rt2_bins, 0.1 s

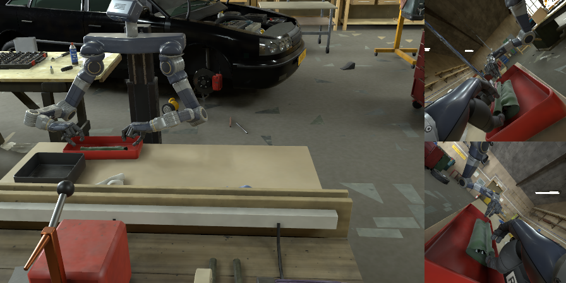R 433 -218 897, 13 54 -83, 1 84 55, 36, tips 15 21 125, 23 72 126, 6 72 125, -10 41 66, -22 39 59. L 418 35 893, 12 -54 -83, 0 84 -55, 36, tips 15 -21 124, 24 -72 125, 6 -73 125, -10 -40 66, -21 -39 59. Base. Camera 2220 527 1744, -90 -5 -43, -5 100 -1

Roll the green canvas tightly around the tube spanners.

0 128 126 130 128 130 129 158 128 128 128 128 128 128 128 128 128 128 128 128 128 128 128 128 130 130 128 130 127 158 128 128 128 128 128 128 128 128 128 128 128 128 128 128 128 128 128 128
